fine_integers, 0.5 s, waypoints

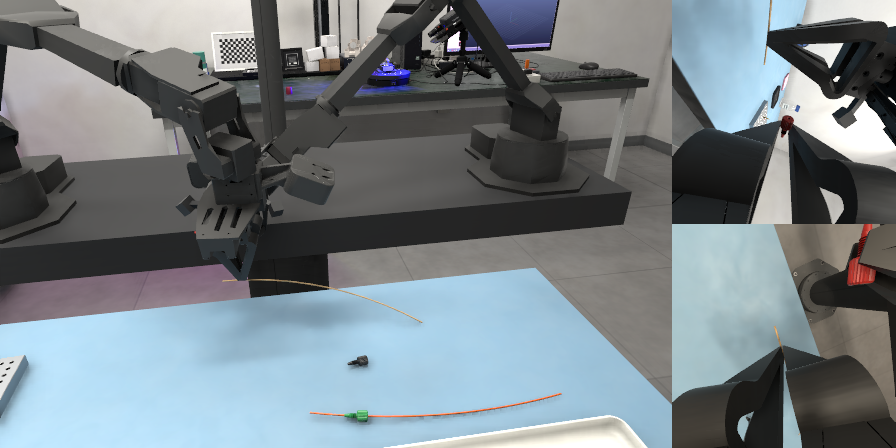R 373 -53 70, -13 3 -99, -98 14 13, 1. L 311 -100 101, 82 -54 -18, 18 -4 98, 9. Camera 868 -2 365, -89 11 -44, 14 99 -3
37325,-5323,6959,20049,-23128,-1710,130,31126,-10015,10121,15504,9064,6718,890

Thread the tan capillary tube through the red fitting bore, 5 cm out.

35859,-6116,8638,18048,-23882,-2684,93,33509,-11295,8907,15509,9060,6723,432
